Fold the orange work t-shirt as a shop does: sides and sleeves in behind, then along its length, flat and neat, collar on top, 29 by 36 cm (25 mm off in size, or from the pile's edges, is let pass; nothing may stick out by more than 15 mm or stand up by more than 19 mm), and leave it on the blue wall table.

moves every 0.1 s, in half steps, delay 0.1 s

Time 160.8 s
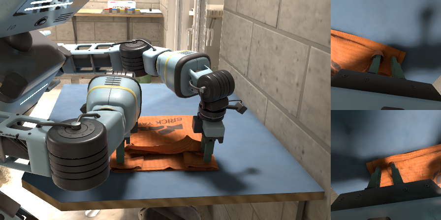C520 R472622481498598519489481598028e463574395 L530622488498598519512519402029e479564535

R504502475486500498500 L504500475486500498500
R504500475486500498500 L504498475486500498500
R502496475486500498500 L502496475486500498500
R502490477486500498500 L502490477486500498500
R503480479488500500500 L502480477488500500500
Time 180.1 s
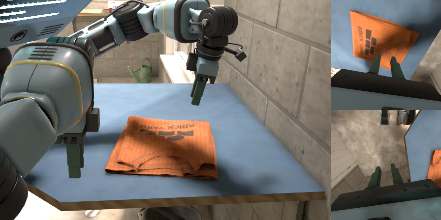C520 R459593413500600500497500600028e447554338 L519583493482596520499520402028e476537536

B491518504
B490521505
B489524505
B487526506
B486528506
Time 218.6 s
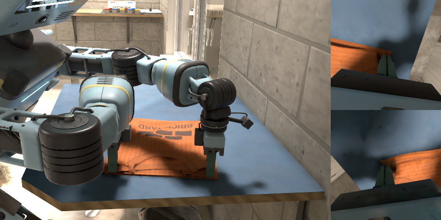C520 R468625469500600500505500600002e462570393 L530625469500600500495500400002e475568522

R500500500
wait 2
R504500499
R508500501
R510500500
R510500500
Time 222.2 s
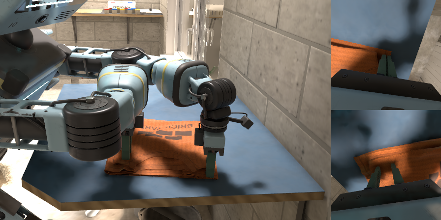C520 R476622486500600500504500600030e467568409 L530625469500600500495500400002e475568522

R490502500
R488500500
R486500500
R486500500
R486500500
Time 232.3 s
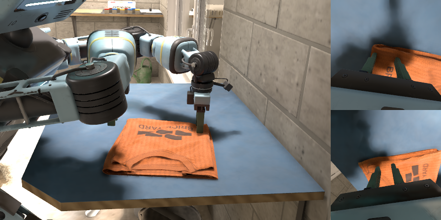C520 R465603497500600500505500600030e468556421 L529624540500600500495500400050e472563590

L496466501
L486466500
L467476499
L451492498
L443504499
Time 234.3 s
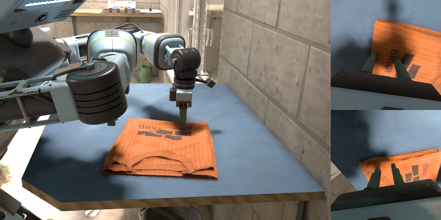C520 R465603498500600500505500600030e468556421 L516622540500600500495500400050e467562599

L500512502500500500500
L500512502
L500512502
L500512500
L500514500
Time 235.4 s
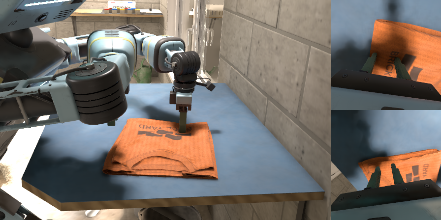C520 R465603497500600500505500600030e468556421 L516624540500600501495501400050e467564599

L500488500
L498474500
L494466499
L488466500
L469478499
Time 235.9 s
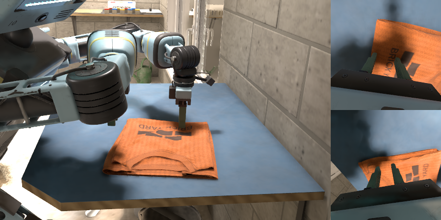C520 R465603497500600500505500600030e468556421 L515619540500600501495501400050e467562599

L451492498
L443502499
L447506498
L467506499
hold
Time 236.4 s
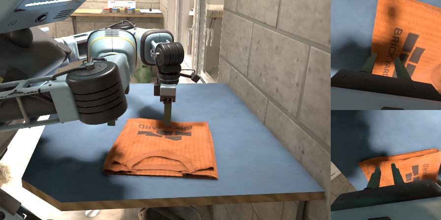C520 R465603498500600500505500600030e468556421 L502618540500600500495500400050e463561605

hold
hold
hold
L500504500
L498510502
L498512502
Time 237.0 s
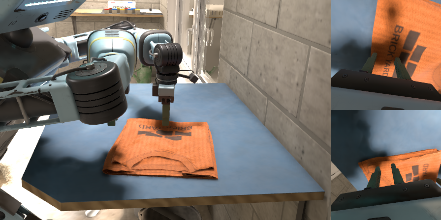C520 R465603497500600500505500600030e468556421 L502618540500600500495500400050e463561605

L500512502
L500510502
L501510504
L498512502
L498512502e498500502
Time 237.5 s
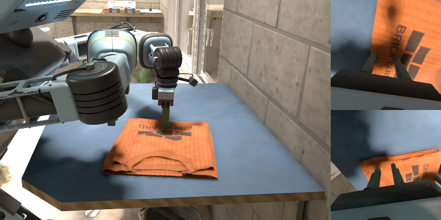C520 R465603497500600500505500600030e468556421 L502621541500600501495501400050e462563606

L500510502e498500502
L500510502e498498502
L500512500e498500502
L500512500e499506504
L500512500e500510502
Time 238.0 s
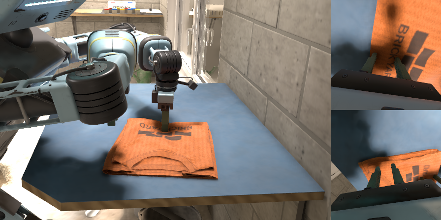C520 R465603497500600500505500600030e468555421 L502624541500600500495500400051e462563606

L500514502e500504500
L500500500e500496500
L500500500
hold
L500500500500500500500
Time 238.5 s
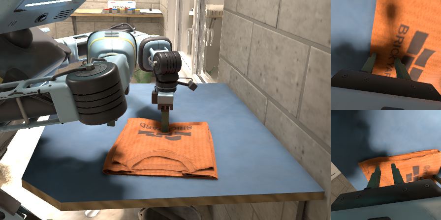C520 R465603497499600500505500600030e468556421 L502625541500600500495500400050e462563606

hold
hold
L500490502
L498476502
L494466501
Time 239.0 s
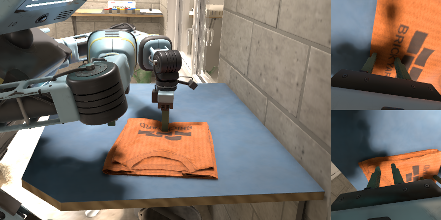C520 R466603497500600500505500600030e468556421 L502623541500600500495500400050e462563606

L488466500
L469478499
L453492498
L445502499
L447506500
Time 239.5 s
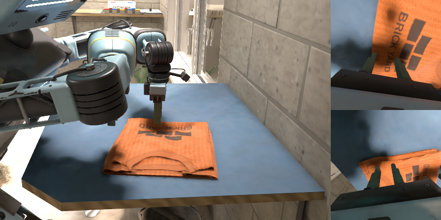C520 R465603497500600500505500600030e468556421 L494618541500600500495500400050e460561609

L467506499
hold
hold
L500500500
hold
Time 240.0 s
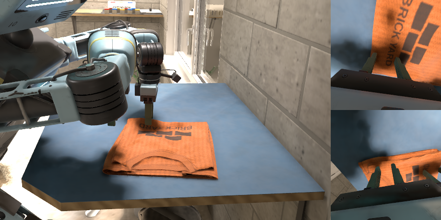C520 R466603497500600500505500600030e468556421 L488618540500600500495500400050e458561611

L498504500e500494498
L500508502
L500510502
L498512502
L498512502
L498510502
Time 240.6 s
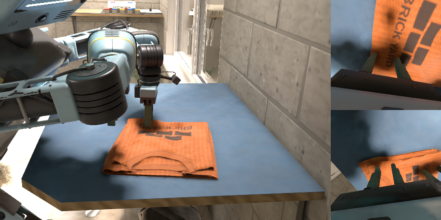C520 R465603497500600500505500600030e468556421 L488620541500600500495500400050e458561611

L498510502
L500512502
L501512504
L500510502
L500512500
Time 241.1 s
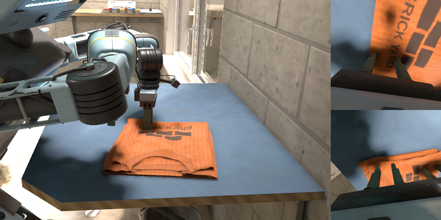C520 R465603497500600500505500600030e468556421 L488624542500600500495500400050e457563612

L500512500
L500514500
L500500500
hold
hold
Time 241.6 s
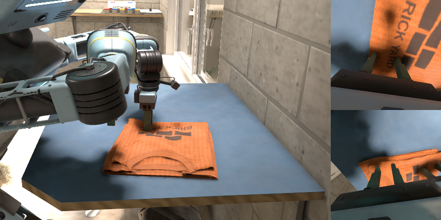C520 R465603497500600500505500600030e468556421 L488624542500600500495500400051e457563612

hold
hold
hold
L500488500
L498474500
L500458500
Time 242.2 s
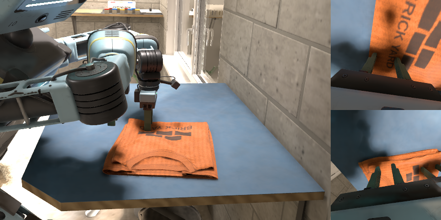C520 R465603497500600500505500600030e468556421 L488623542500600500495500400050e457563612

L500448500
L500464500
L500488500
hold
L500500500
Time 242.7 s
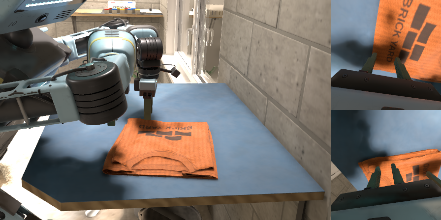C520 R465603497500600500505500600030e468556421 L488615542500600500495500400050e457560612

L501496504
L512472522
L523446545
L527434556
L525438553502502500500
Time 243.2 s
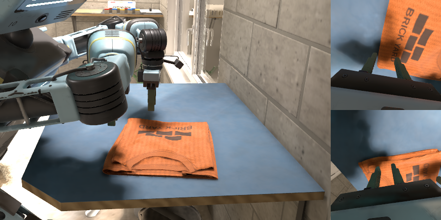C520 R465603497500600500505500600030e468556421 L491607548500600500495500400050e454559614

L515462532
L506488511
hold
hold
hold
B499502500
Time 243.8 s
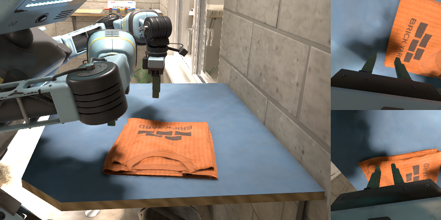C520 R465603497500600500505500600030e468556421 L494600554500600501494501400050e451557616

B498505501
B497508502
B496512502
B494515502
B493518503
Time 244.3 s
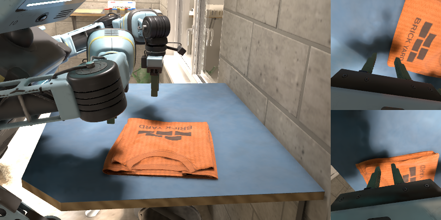C520 R464603502500600500505500600030e467556425 L492600558500600501495501400050e450557620

B492521504
B491524505
B490527505
B489529505
B488531505
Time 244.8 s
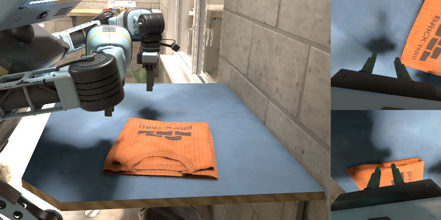C520 R461603516500600500503500600030e465556439 L488600573500600501496501400050e444557633

B487533506
B487535507
B486537507
B486538507
B485538507
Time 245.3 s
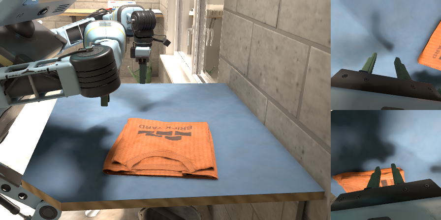C520 R454603538500600500501500600030e460556459 L480600595500600501499501400050e436557654

B485539507
B485539507
B485539507
B485539507
B485538507
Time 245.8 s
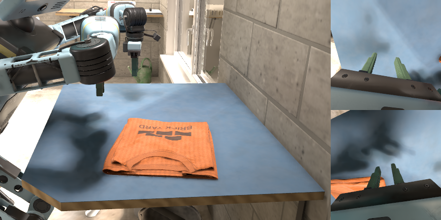C520 R446603564500600500498500600030e454556488 L470600622500600501501501400050e423557682

B486537507
B486537506
B487535506
B487533506
B488531506
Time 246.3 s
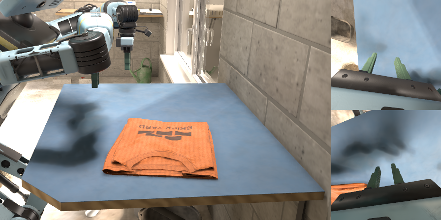C520 R439603584500600500496500600030e449556506 L462600643500600500504500400050e415557699

B489529505
B490526505
B491523504
B492520504
B493518503
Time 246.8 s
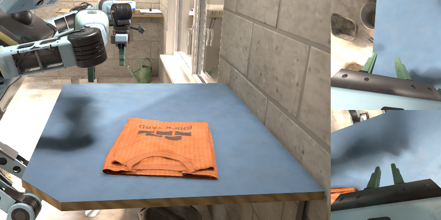C520 R433603600500600500494500600030e445556523 L455600659500600501505501400050e406557715

B495515503
B496512502
B497508501
B498504501
hold
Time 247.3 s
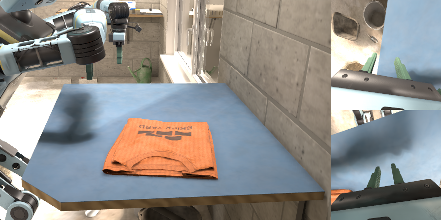C520 R431603607500600500493500600030e442556532 L452600667500600500506500400050e402557723

hold
hold
hold
hold
R511502458501502506505 Le502510500
R523506417500502512500
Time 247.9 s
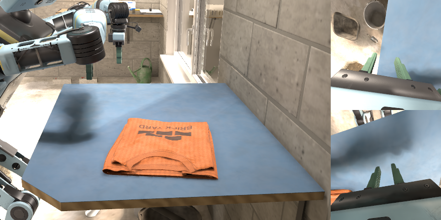C520 R431603607500600500493500600030e442556532 L452600667500600501506501400050e402557723

R530506398500502514500
R528504400500504514500
R526506400498504514500
R526506400498502514500e477520408
R527506402498502514500e472514413 Le500498500
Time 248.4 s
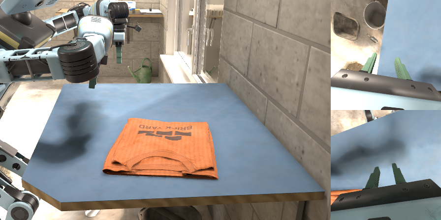C520 R437604583488599500496499600035e440563507 L452600667500600501506501400050e402558723

R529506402500504512500e466516418
R529504402500504512500e463512425
R528508400498502514500e460498429
R528506400498502514500e459492438
R529504402498504512500e460500444
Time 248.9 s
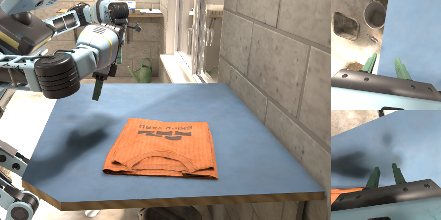C520 R445606556475597501499499600035e431566485 L452600667500600501506501400050e402558723

R529504402500504514500e459494448
R529506402500502514500e463486457
R529504402498502512500e468484467
R529506402498502512500e471482472 Le500500500
R529504402498504512500e474472480 Le500500500
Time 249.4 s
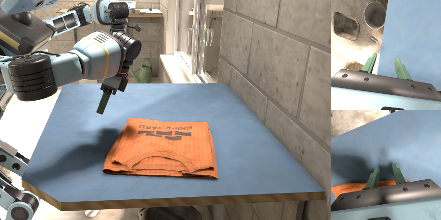C520 R452608529462593501501499600035e421564472 L452600667500600501506501400050e402558723

R528504400498504514500e482480487
R529504404500502514500e491484495
R527508404500502512500e493488497
R521514420e493496495
R512524435
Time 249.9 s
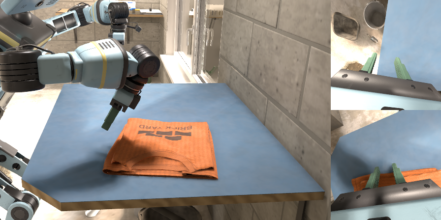C520 R459609502451587503505499600035e416559469 L452600667500600501506501400050e402558723

R509530442498500500500
R508528448
R505518469
R502506489
hold
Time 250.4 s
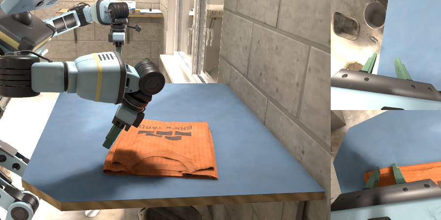C520 R462615488450586503505500600035e415562467 L452600667500600501506501400050e402558723

hold
R500500500
hold
R499508496
R500522490
R501530484
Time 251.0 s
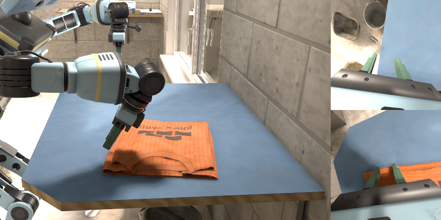C520 R462616487450587502505500600035e415562467 L452600667500600501506501400050e402558723

R502530486
R498526490
R499518496
R502512500
R506506501
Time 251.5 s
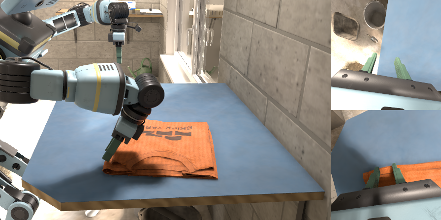C520 R462623484450587503505500600035e415565466 L452600667500600501506501400050e402558723

R508502501
R508500501
R508500499
R508500499
R508500501
